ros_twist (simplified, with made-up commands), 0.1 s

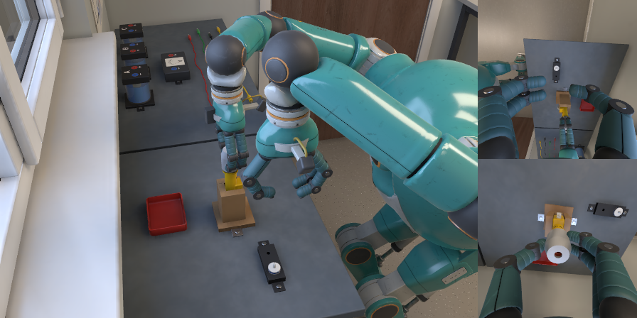R 526 73 173, 0 0 -100, -26 97 0, 29, tips 0 -24 145, 12 22 147, -12 22 146. L 463 307 277, -2 0 -100, 100 8 -2, 31, tips 0 25 129, 12 -23 131, -12 -23 131. Base. Camera 598 830 779, -9 -77 -63, -99 13 -2

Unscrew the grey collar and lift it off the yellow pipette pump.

right_twist: {linear: {x: -0.001, y: 0.005, z: 0.000}, angular: {x: 0.00, y: 0.01, z: 1.97}}
right_gripper: {position: 0.014}
right_thumb: {thumb_x: 0.000, thumb_y: 0.000, thumb_z: 0.000}
right_index: {index_x: 0.000, index_y: 0.000, index_z: 0.000}
right_middle: {middle_x: 0.000, middle_y: 0.000, middle_z: 0.000}
left_twist: {linear: {x: 0.000, y: 0.000, z: 0.000}, angular: {x: 0.00, y: 0.00, z: 0.00}}
left_gripper: {position: 0.031}
left_thumb: {thumb_x: 0.000, thumb_y: 0.000, thumb_z: 0.000}
left_index: {index_x: 0.000, index_y: 0.000, index_z: 0.000}
left_middle: {middle_x: 0.000, middle_y: 0.000, middle_z: 0.000}
cmd_vel: {linear: {x: 0.000, y: 0.000}, angular: {z: 0.00}}
